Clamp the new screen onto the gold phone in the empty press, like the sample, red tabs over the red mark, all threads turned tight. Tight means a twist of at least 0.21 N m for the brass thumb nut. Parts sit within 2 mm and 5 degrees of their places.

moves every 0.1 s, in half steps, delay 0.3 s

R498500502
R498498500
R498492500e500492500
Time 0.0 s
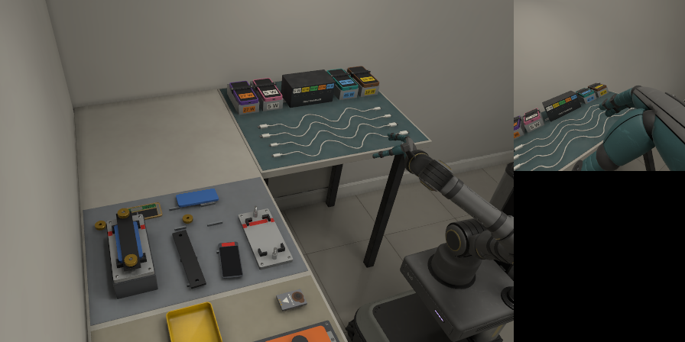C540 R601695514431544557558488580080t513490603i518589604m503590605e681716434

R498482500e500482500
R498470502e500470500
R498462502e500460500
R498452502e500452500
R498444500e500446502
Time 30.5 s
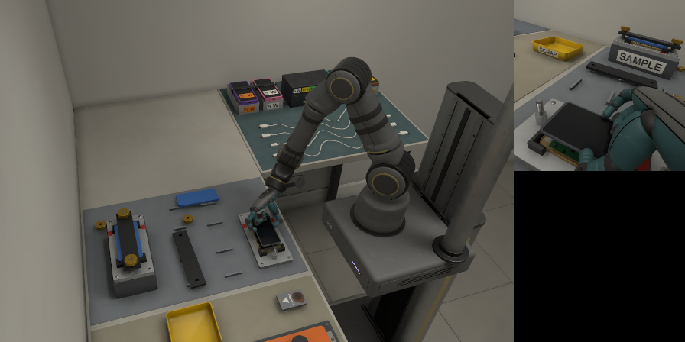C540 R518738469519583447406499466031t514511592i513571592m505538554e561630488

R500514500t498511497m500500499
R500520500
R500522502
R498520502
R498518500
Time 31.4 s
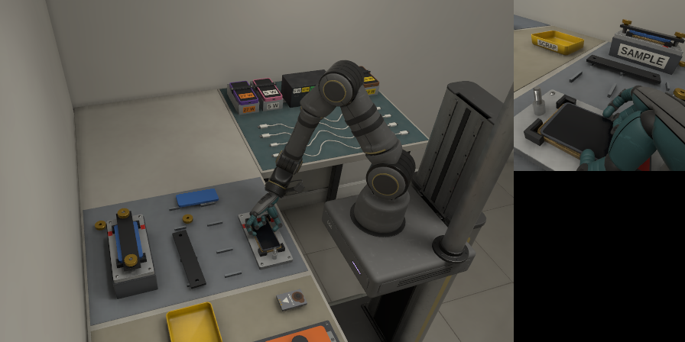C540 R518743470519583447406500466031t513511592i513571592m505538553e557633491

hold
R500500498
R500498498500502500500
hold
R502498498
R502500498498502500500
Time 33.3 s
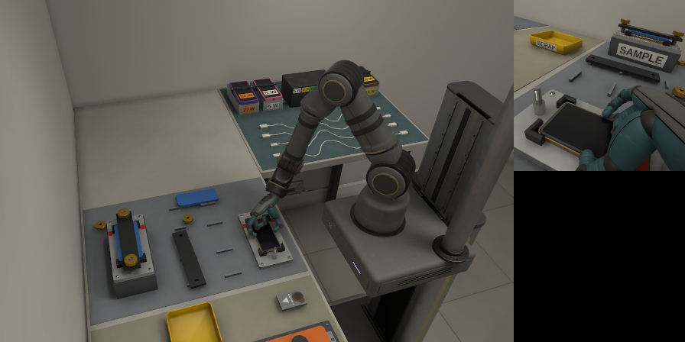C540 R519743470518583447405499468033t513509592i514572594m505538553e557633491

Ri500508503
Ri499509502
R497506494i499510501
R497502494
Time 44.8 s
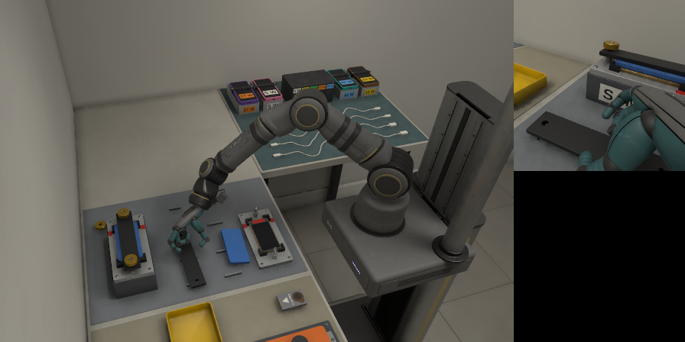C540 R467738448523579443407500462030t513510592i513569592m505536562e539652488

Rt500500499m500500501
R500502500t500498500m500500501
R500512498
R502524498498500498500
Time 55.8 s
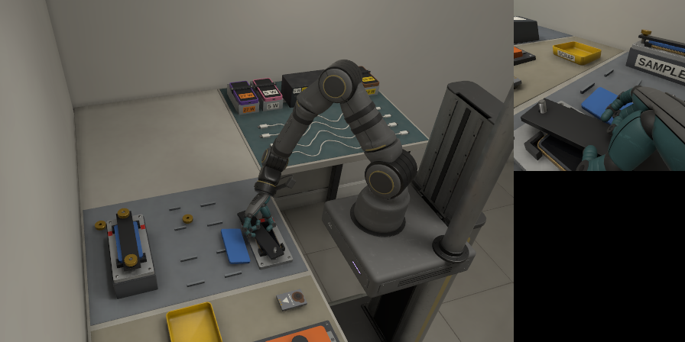C540 R515740466529580447413498450021t513515591i514563591m505536562e558635498

Rt500515495i502485493m500500497
Rt501517495i503484493m500500497
Rt501519494i503482493m500500497
R500502500m500500497
hold
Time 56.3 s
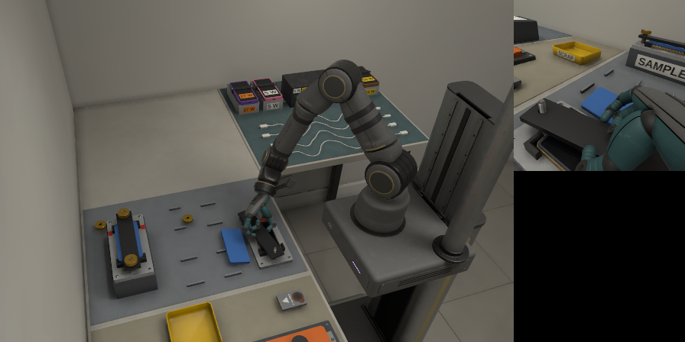C540 R515740466529580447413498450021t514515591i514562591m505536559e558635498

Ri503482492m500500497
R500500500
R500498500
R500494500m500500498
R500490500
R498486500
R498486500m500501499
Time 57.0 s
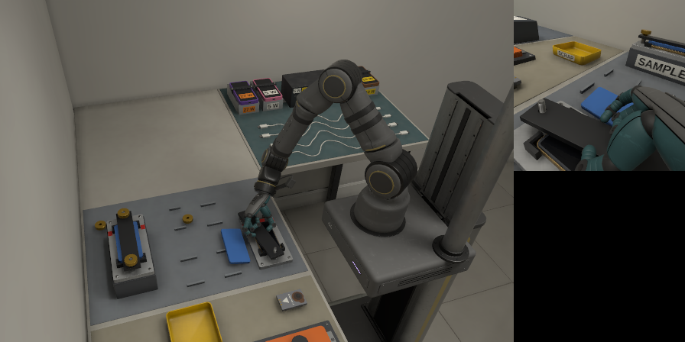C540 R515740466529580447413498450021t514515591i514562592m505536555e558635498

hold
R500494500
hold
hold
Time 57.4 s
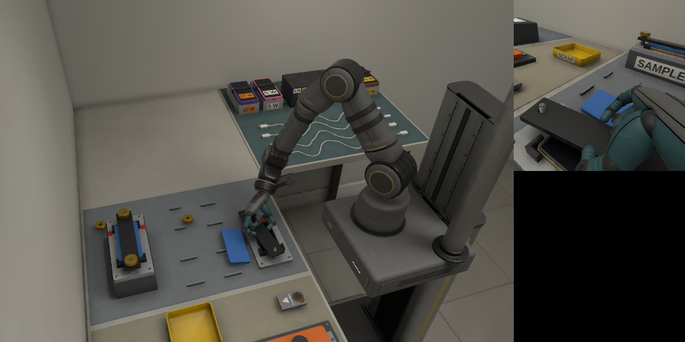C540 R515738466529580447413498450022t514515591i514562592m505537553e559634497

hold
R498496500
R498492498
R498486498
R498482498
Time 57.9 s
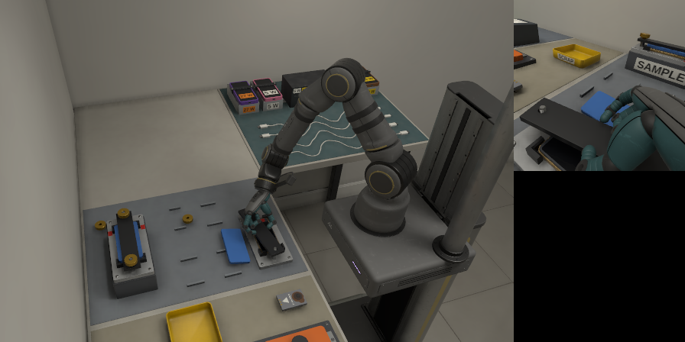C540 R515738466529580447413498450022t514515591i514562592m505537553e559634496

R498476500
R500474500
R500472500
R500474500
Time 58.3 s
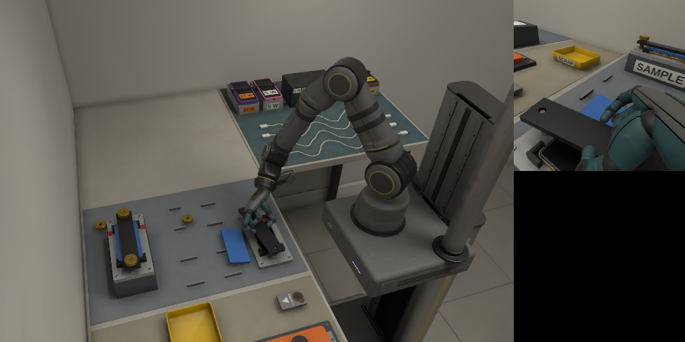C540 R515734466529580447414498450022t514515591i514562592m505537553e561632495

R498480500
hold
hold
hold
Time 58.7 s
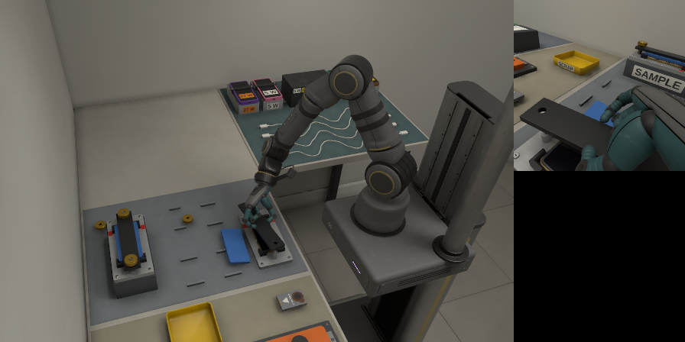C540 R515731466529580447413498450022t514515592i514562592m505537553e563630493

R485492493500502500500
R468486483500504500500
R445482469502506500500
R425486457502508500500e481508492
R408492449502510500500
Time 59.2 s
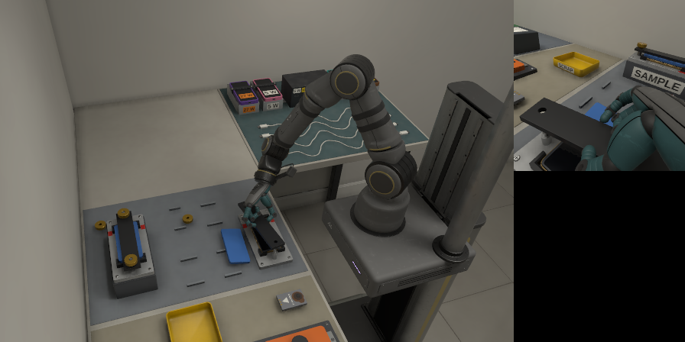C540 R514730466529580447413498450022t514515592i514562592m505537553e563629492

R398500444502510502500
R393506440502510502500
R393514440504512502500
R395522440504512500500
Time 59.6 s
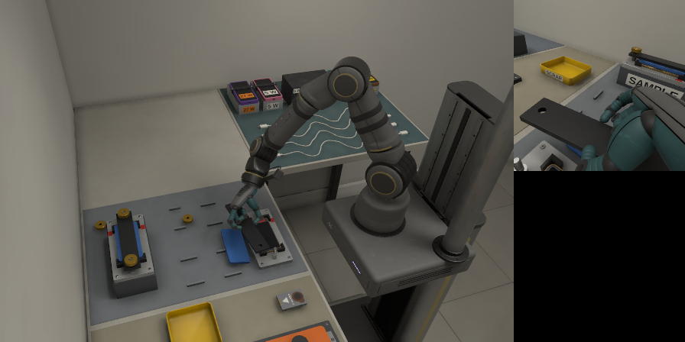C540 R501728459527580447411499454022t514515592i514562592m505537553e558632490

R398530444504512500500
R408542449502512500500
R421550458502510502500e446560487
R445552469502508502500e457554496
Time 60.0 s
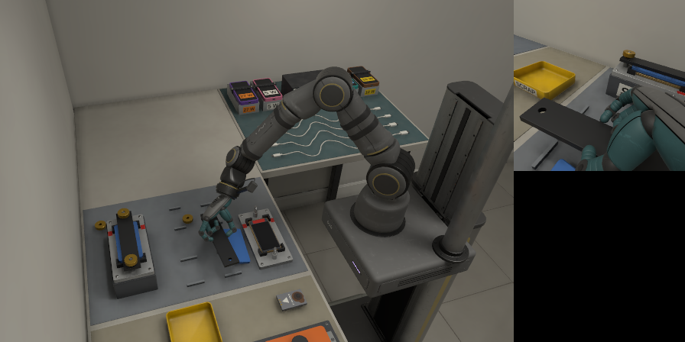C540 R481731447524581447408501460022t514515592i514562592m505537553e548639487

R466550483502506502500
R485540491
R496532498
R498522500t500519493
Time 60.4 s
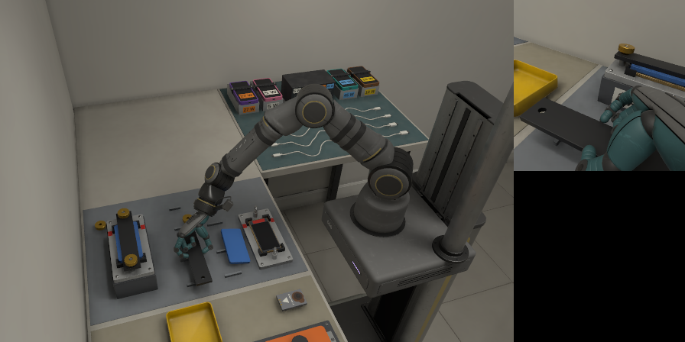C540 R470738441521582447407501464022t514515592i514562592m505537553e540648485

R500516502
R500510502
hold
R500502500
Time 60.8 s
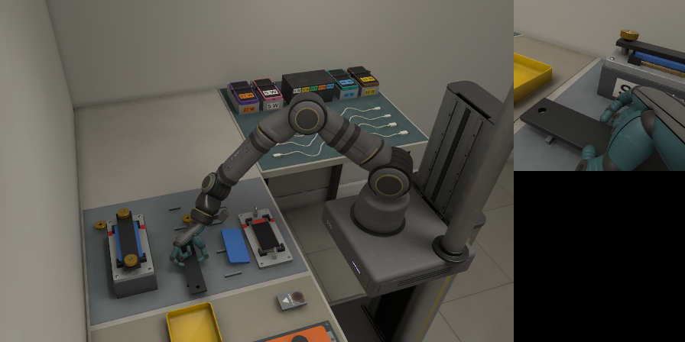C540 R469744441520582447406501466022t513515592i514562592m505537553e538652485

hold
hold
Rt500510497i502490497
R500500500t500500501i500499500
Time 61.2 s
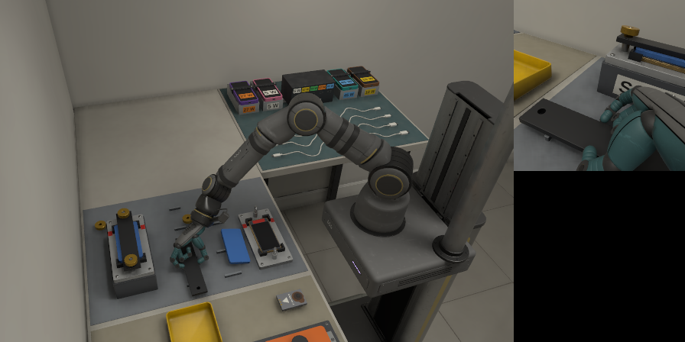C540 R469745441520582447406501466022t513515591i514562592m505537553e538652485

R500498500t500499500i500501500
R500496500t499498500i499502500
R500494500t499497500i499503500
R500488500t499495500i499506500m500499503
R502478502t500491505i499511505m500500505
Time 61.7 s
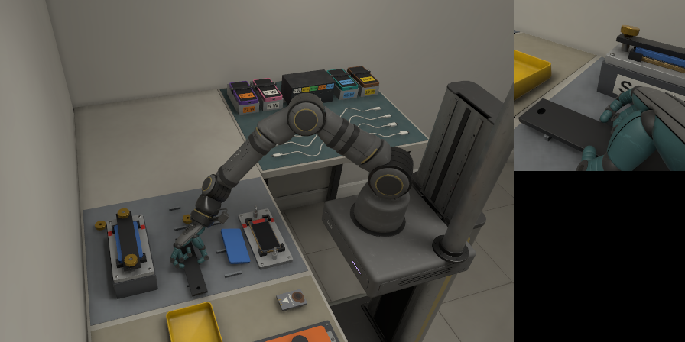C540 R469745441520582447406501466022t513514592i514562592m505537553e538652485

R509466507t500488509i499515511m500500505
R530462523498502502500t501486511i500514512m500500505
R554464541496504504500t503489508m500500505
R578474556495508509500t501495504i501503503
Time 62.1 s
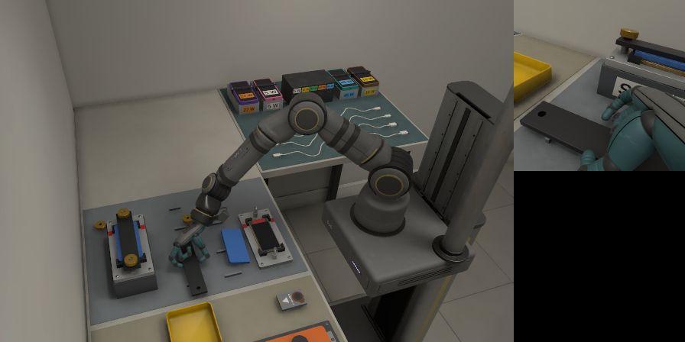C540 R469742441520582447406501466034t512507594i512571595m505537556e539649485

R591484565495510511500i501501501m500500502e564454556
R593494565495510513500t498499500i500501500e564464556
R584500560493510513500t499499500e555474551
R567506547493510511500
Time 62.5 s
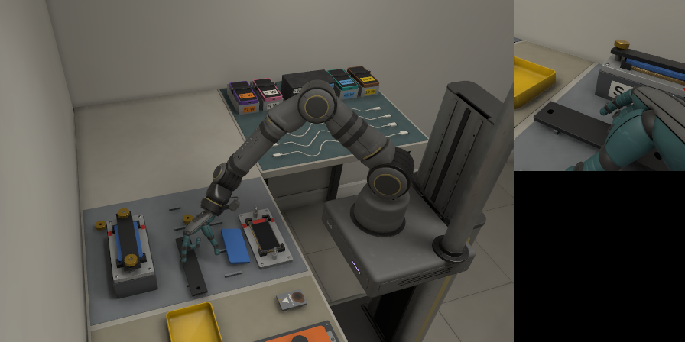C540 R479737448515582445405497469053t514495604i513584605m505537562e548641492

R550510535495508509500
R528510519
hold
R502502502500500502500
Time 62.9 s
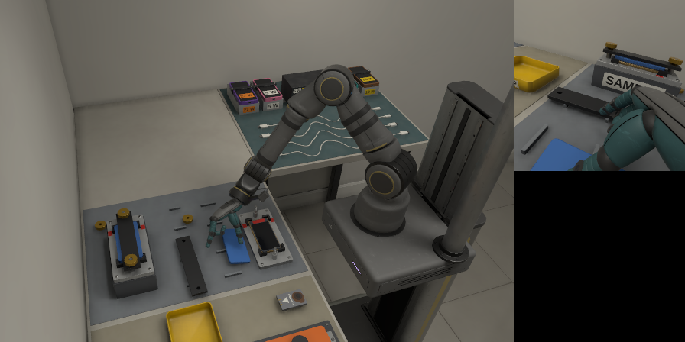C540 R492737457505581441404488476053t513494604i513584605m505537562e556637499

hold
hold
hold
R498508498500500498500
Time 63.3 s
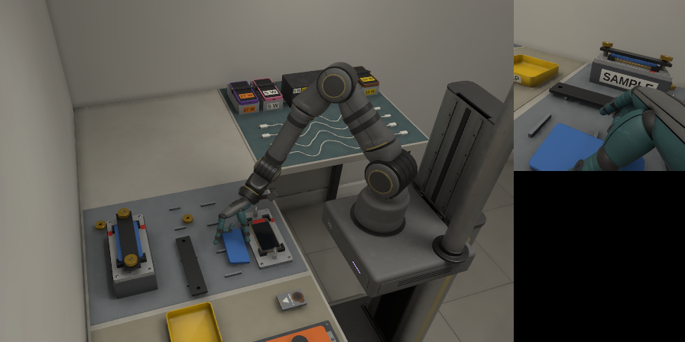C540 R495738459503580441404486477053t513494604i513584606m505537562e557638500

R498518498
R498524498
R498524500
R498518500
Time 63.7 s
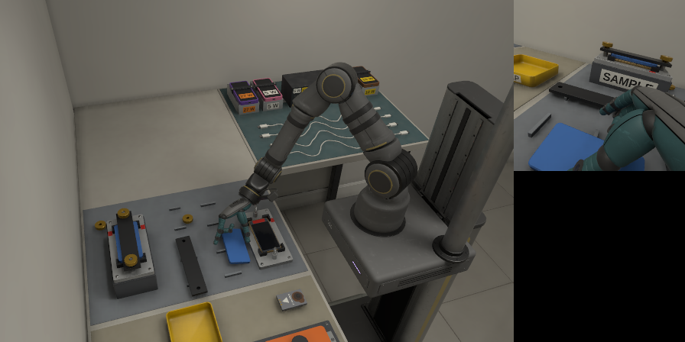C540 R495739459503580440404487477053t513494604i513584606m505537562e556638500

R498514500
R498510498
R496508498
R492506497
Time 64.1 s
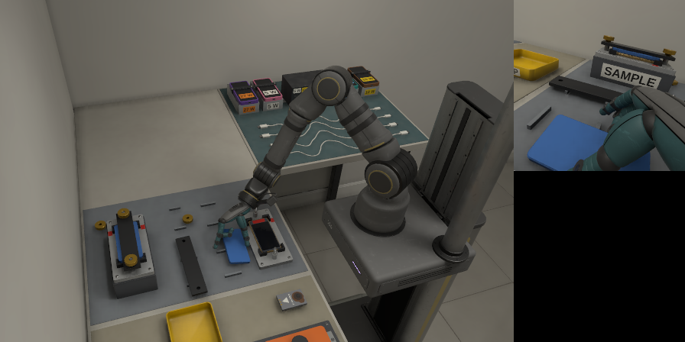C540 R494742459503580440404487477053t513494604i513584606m505537562e554641502

R490504497
R483502494
R481500494
R479498492
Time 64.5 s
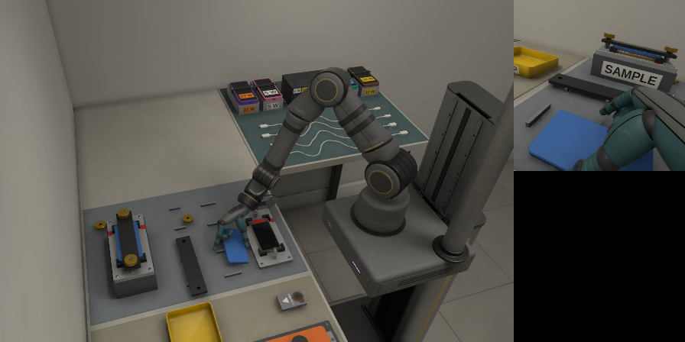C540 R494744459503580441404487477054t513494604i513584606m505537562e553642502

R479498494
R485498495t499501501
R492498497
R500492500t498503501
